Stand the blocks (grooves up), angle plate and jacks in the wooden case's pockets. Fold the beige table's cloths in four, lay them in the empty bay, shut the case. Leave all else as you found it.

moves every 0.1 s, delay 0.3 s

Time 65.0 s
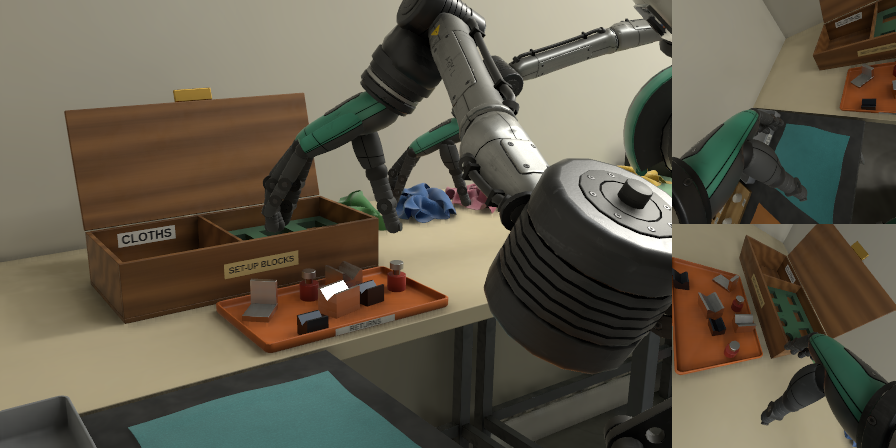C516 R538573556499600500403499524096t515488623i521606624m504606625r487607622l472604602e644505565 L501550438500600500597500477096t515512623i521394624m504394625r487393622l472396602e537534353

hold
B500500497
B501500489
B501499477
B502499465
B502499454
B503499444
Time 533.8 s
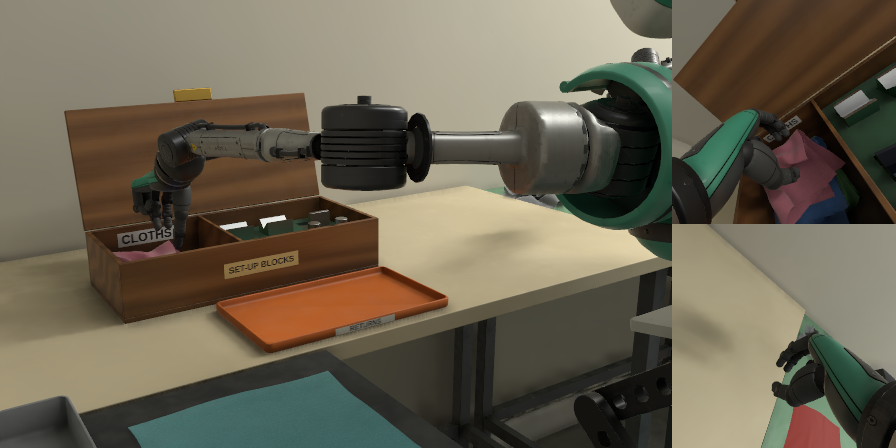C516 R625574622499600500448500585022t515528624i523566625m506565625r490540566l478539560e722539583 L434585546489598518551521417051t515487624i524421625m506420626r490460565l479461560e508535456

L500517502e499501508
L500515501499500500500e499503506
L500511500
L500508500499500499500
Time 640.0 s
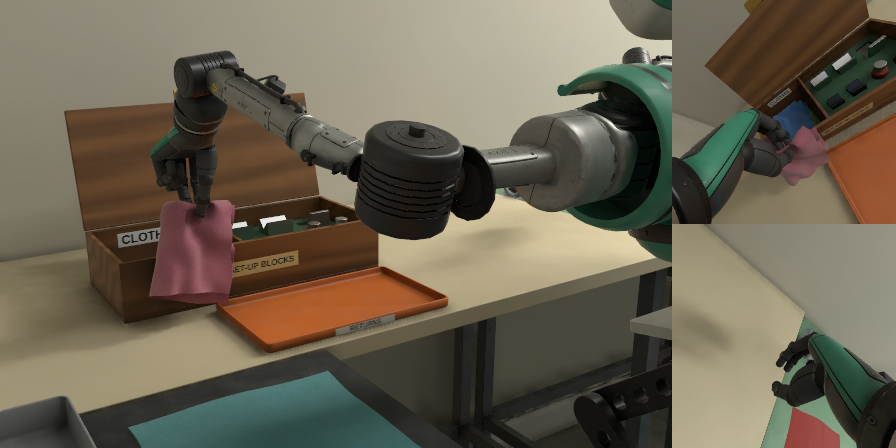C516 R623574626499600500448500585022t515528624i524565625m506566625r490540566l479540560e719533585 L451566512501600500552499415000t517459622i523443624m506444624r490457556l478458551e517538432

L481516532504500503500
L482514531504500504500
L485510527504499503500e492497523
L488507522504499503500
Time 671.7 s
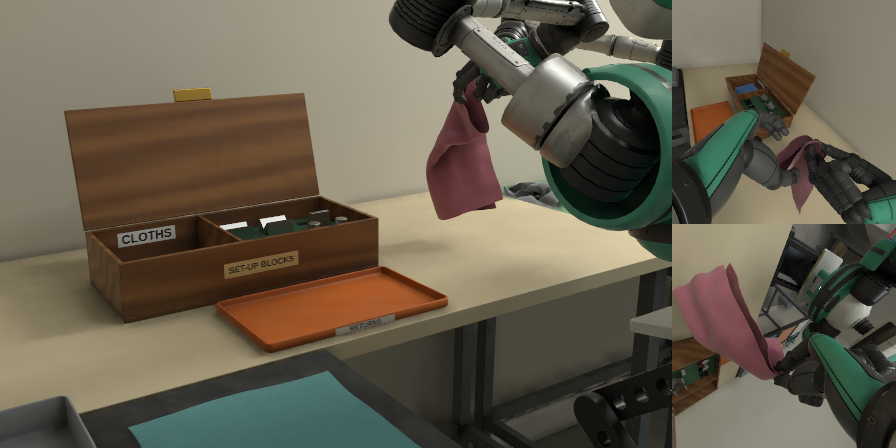C516 R563534599417522449555546430000t515539626i525550626m508552626r490543556l478542551e658523597 L564535585481571568596500526054t515488624i524419625m506419625r490460566l479461559e533497507

L498504503
L498505503
L498505504
L499505504
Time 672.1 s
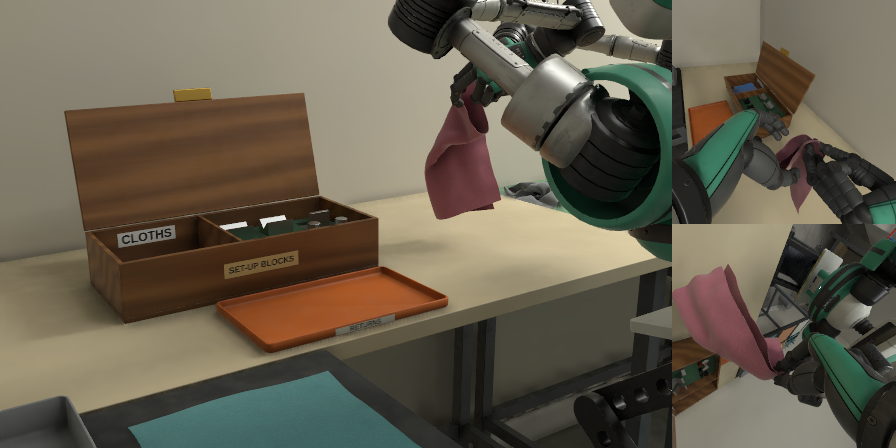C516 R563534599417522449555546430000t515539626i525550626m508552626r490543556l478542551e658523597 L563536586481571568596500526054t515488624i524419625m506419625r490460566l479461559e533498507

L499504503
L498504503
L498504503
L498504503
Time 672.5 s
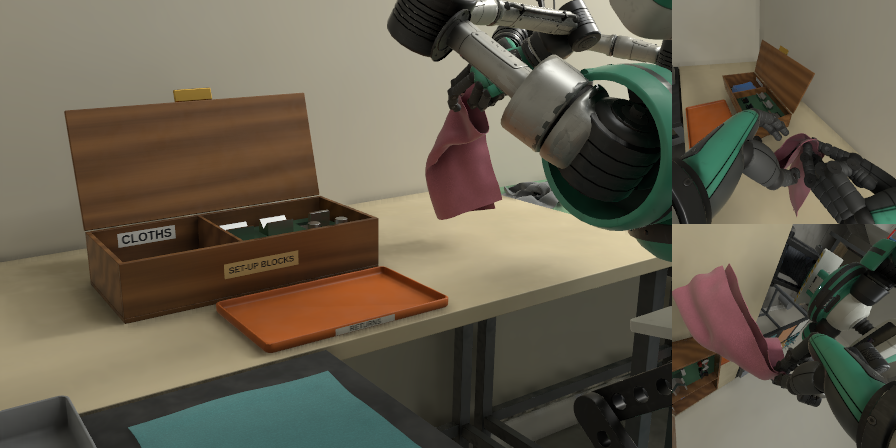C516 R563534599417522449555546430000t515539626i525550626m508552626r490543556l478542551e658523597 L562538588481571568596500526054t515488624i524419625m506419625r490460566l479461559e533499508

L498504503
L498504504
L498504504
L499504503
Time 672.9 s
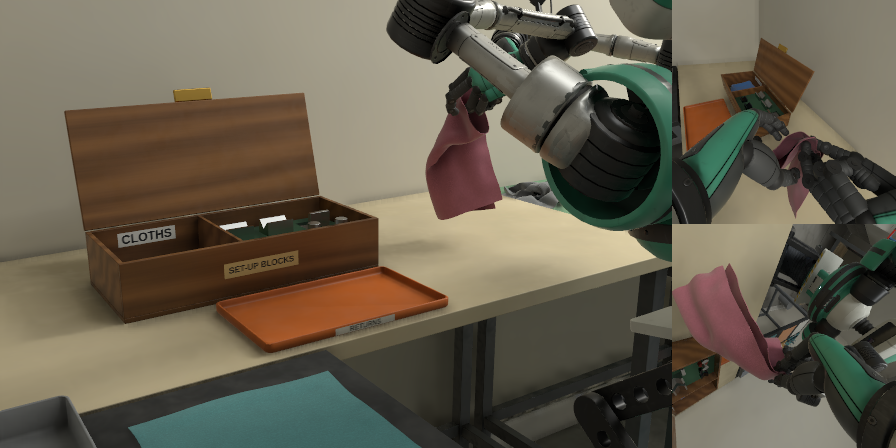C516 R563534599417522449555546430000t515539626i525550626m508552626r490543556l478542551e658523597 L562540589482571568597500526054t515488624i524419625m506419625r490460566l479461559e532500509

L499503502
hold
hold
hold
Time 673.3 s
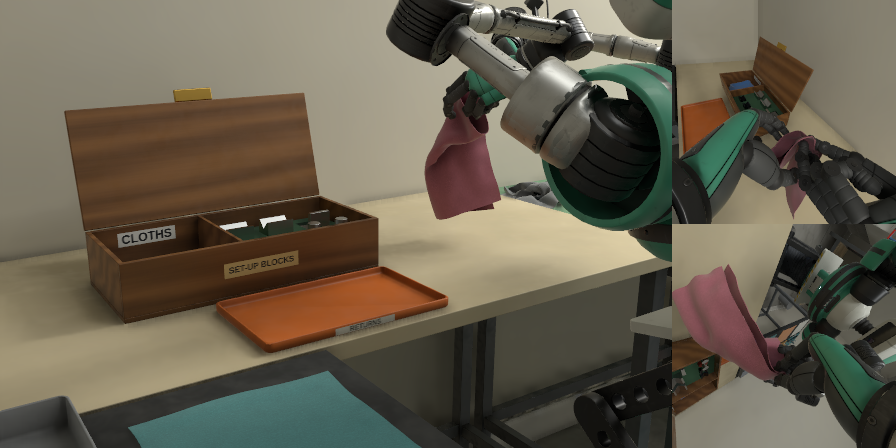C516 R563534599417522449555546430000t515539626i525550626m508552626r490543556l478542551e658523597 L561542591481571568596500526054t515488624i524419625m506419625r490460566l479461559e532501510

hold
Lt500495500i500504500m500504500
Lt500489500i500510500m500510500
Lt500497500i500501500m500501500
Lt501492499i500503500m500503499r500500499l500500499
Lt500499500i500503500m500503500r499500500l501500500
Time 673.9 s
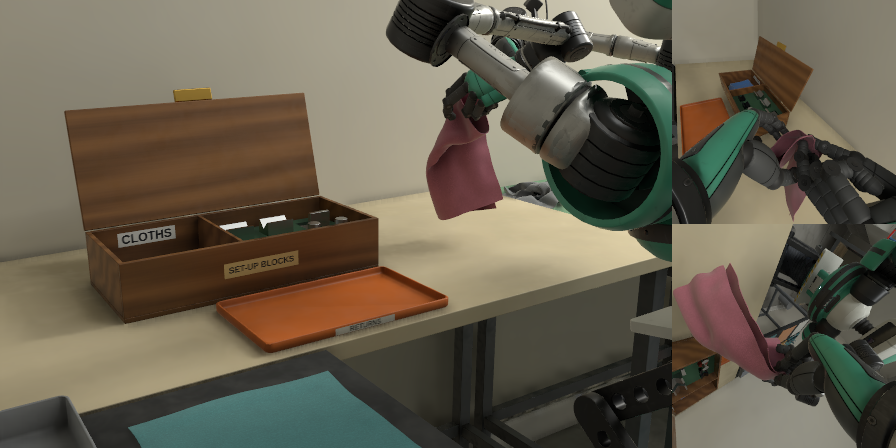C516 R563534599417522449555546430000t515539626i525550626m508552626r490543556l478542551e658523597 L561542591481571568597500526049t515485624i524421625m506421625r490460566l479461559e532501510

Lt500497500
Lt500497500i500505500m500504500r500500501l500500501
Li500501500m500501500
Lt501490498i500504499m500504498r500500498l500500498
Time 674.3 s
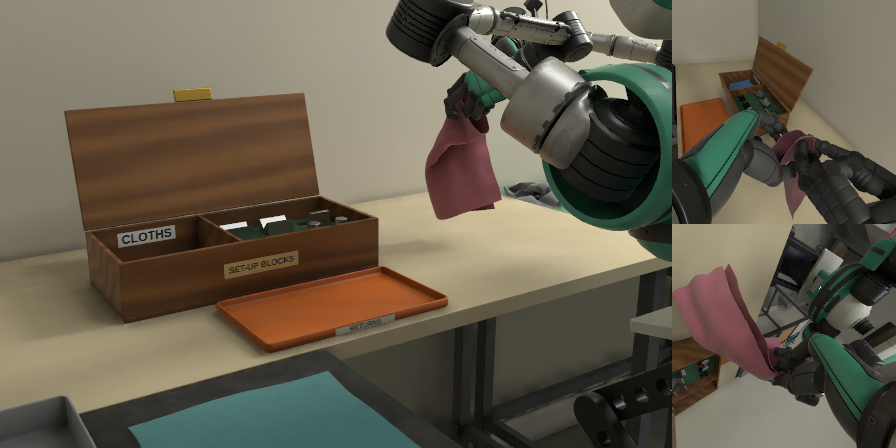C516 R563534599417522449555546430000t515539626i525550626m508552626r490543556l478542551e658523597 L561542591481571568597500526037t515478624i524427625m506427625r490460566l479461559e532501510

Lt500499500i500501500m500502500r500500499l501500500
Lt500497500i500503500m500503500l500500499
Lt499504501i500499500m500499501r500500501l500500501
Lt499498501i500504501m500504501
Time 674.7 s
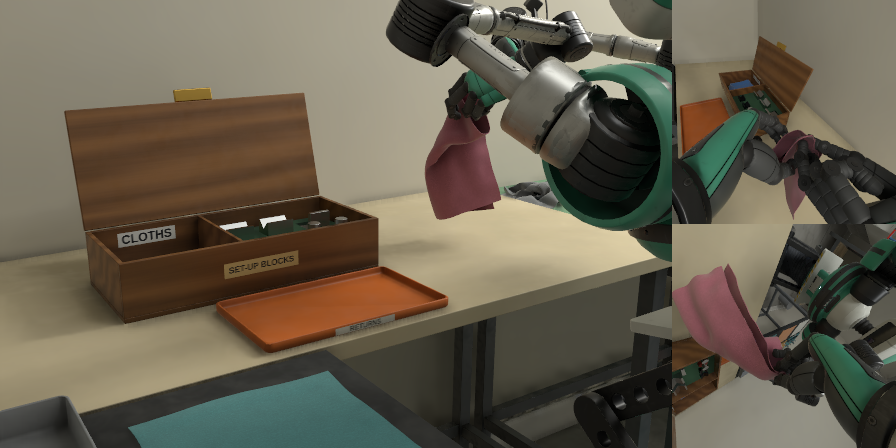C516 R563534599417522449555546430000t515539626i525550626m508552626r490543556l478542551e658523597 L561542591481571568597500526027t516472623i524431625m506430624r490460565l479461559e532501510

hold
Lt500496500i500504500m500505500
Lt500495500i500506500m500506500
Lt500498499i500503499m500501499
Lt501492498i499506499m500504499r500500499l500500499
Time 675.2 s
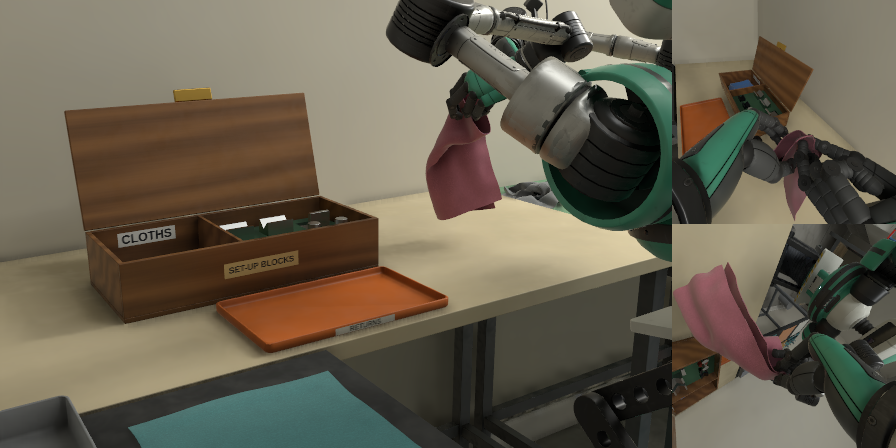C516 R563534599417522449555546430000t515539626i525550626m508552626r490543556l478542551e658523597 L561542591481571568597500526024t515472624i524434626m506434626r490460566l478461560e532501510

Lt501485495i499509497m500507497r500500497l501500497
Lt502483495i499509498m500509497
Lt501488496i499506498r500500497l501499497
Lt501491497i499505498m500505498r500500497l501499497
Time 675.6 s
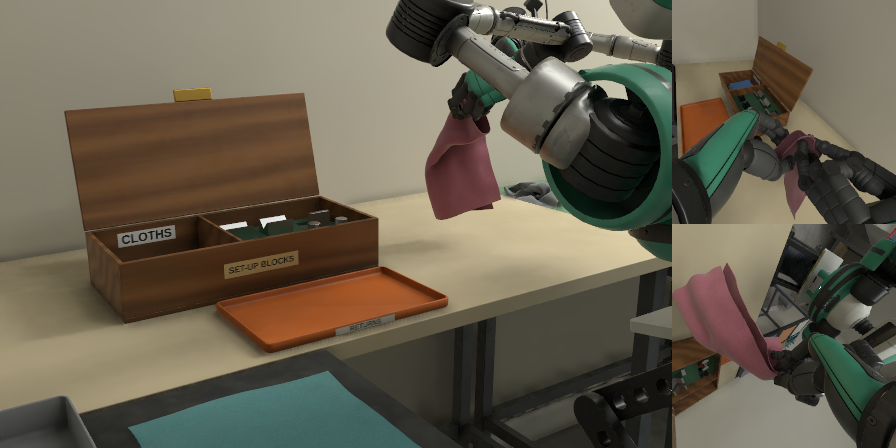C516 R563534599417522449555546430000t515539626i525550626m508552626r490543556l478542551e658523597 L561542591481571568597500526014t515468624i523439625m506438625r490460566l478461559e532501510

Lt501491497i499506498
Lr500500497l500500498
Lt501490497m499506498r500499497l500500498
Li499507498l500500498
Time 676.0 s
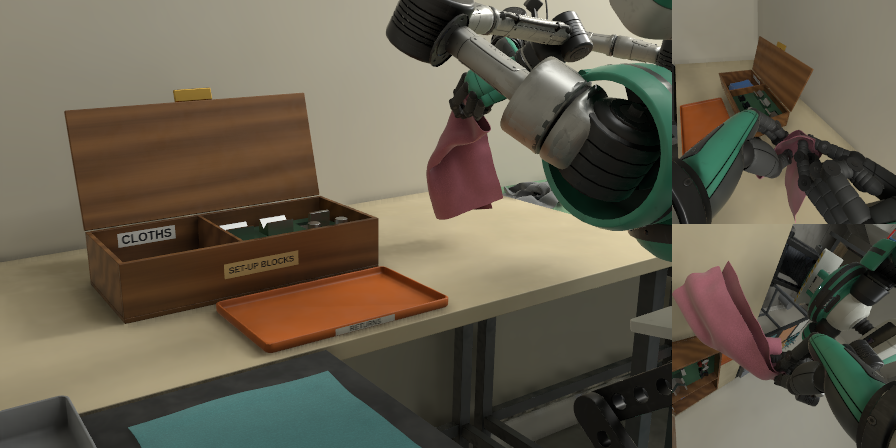C516 R563534599417522449555546430000t515539626i525550626m508552626r490543556l478542551e658523597 L561542591481571568597500526000t516459621i523444624m506443624r490460562l479460556e532501510

Lr500499498l500499498
Lt501489496i499508497m500507497r500499498
Ll500499499
Lr499499499l500499499
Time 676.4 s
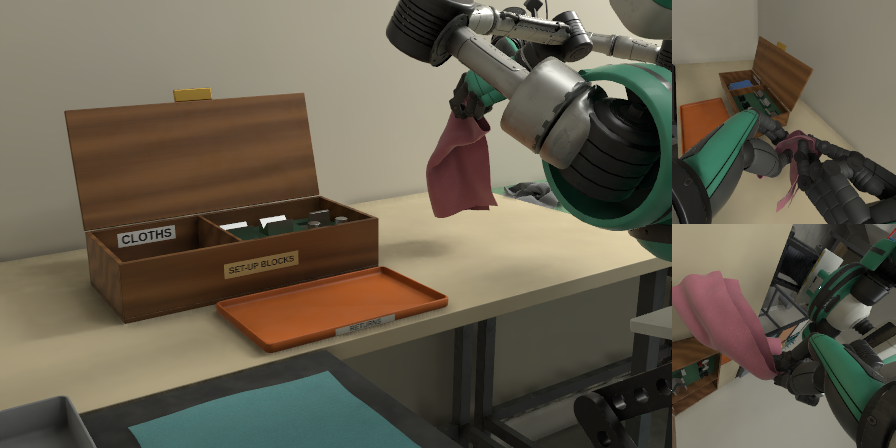C516 R563534599417522449555546430000t515539626i525550626m508552626r490543556l478542551e658523597 L561542591481571568597500526000t516458622i523443625m506443624r490459558l479460553e532501510

Lr499499499
Lm499508497
Lr500499499
hold
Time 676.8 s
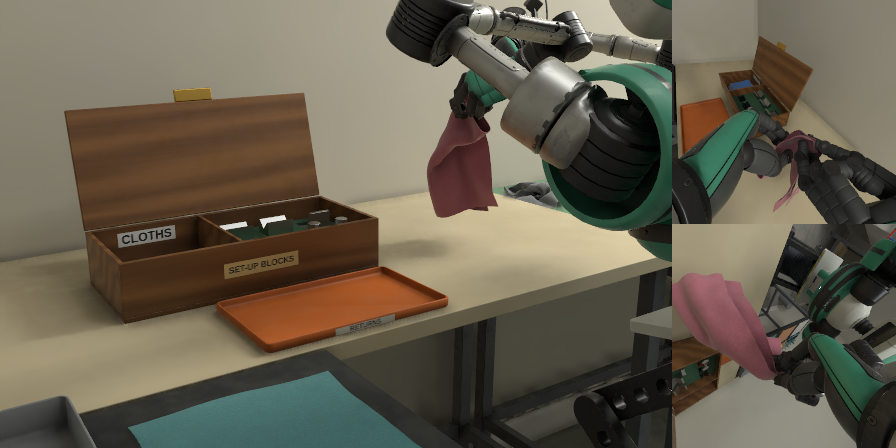C516 R563534599417522449555546430000t515539626i525550626m508552626r490543556l478542551e658523597 L561542591481571568597500526000t516458622i524444625m506443624r490458557l478459551e532501510

hold
Li498508497
hold
hold
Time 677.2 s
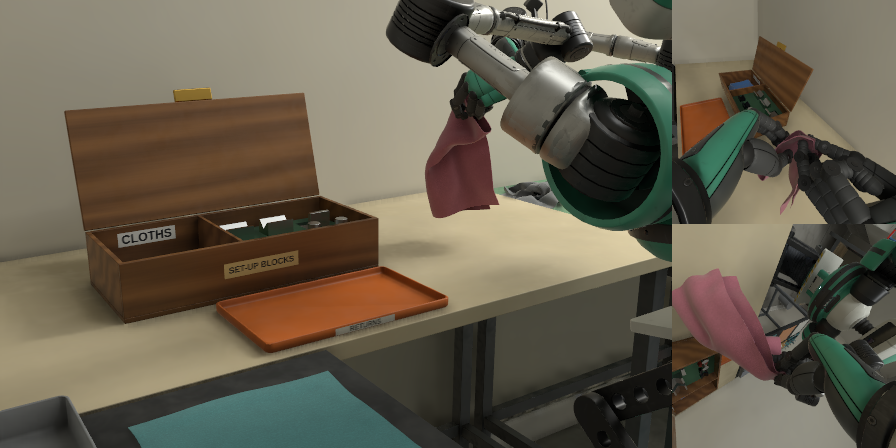C516 R563534599417522449555546430000t515539626i525550626m508552626r490543556l478542551e658523597 L561542591481571568597500526000t516459622i524444625m506443625r490457556l478458551e532501510

hold
Rt502523492i496489496m497490495 Lt501488495
Rt501513495i498496498m498496497r500498502l500499501
Rt501499498i499507500m499506499r500499503l501499504
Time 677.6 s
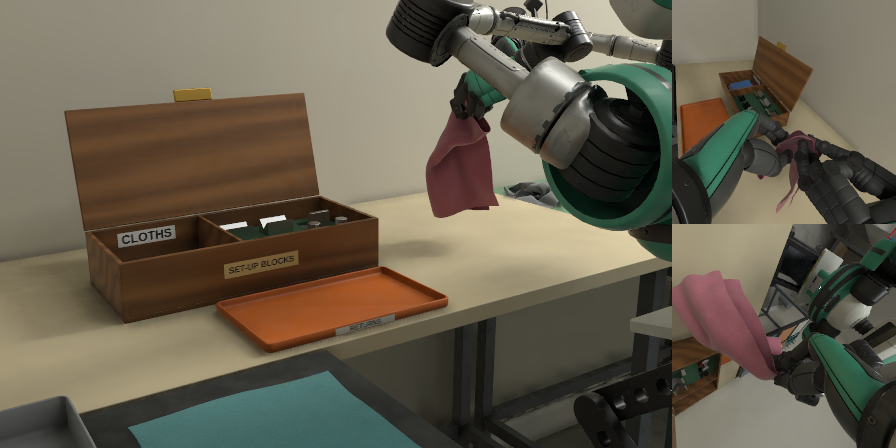C516 R563534599417522449555546430000t515539626i525550626m508552626r490543556l478542551e658523597 L561542591481571568597500526000t516459622i523444625m506443625r490457556l478458551e532501510

Rt501492498i499509499m500511499r500499506l501498508
Rt501490499i500515500m500512500r500499505l501498507
Ri500513499
Rt500496500i500506500m500503500r500500502
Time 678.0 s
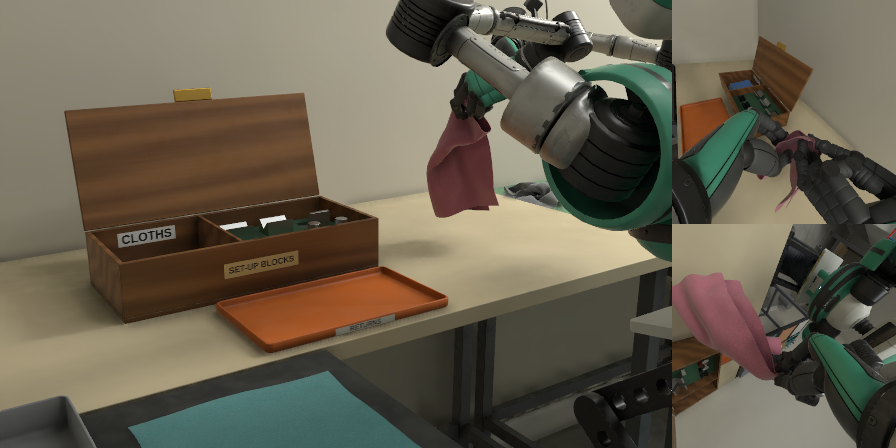C516 R563534599417522449555546430000t514539625i524551626m506553625r490542557l478541552e658523597 L561542591481571568597500526000t516459622i523444625m506443625r490457556l478458551e532501510

Rr500500502l500500501
Rt500501500m500499500r500500502
Rr500500502
R501499501i500499500r500500502
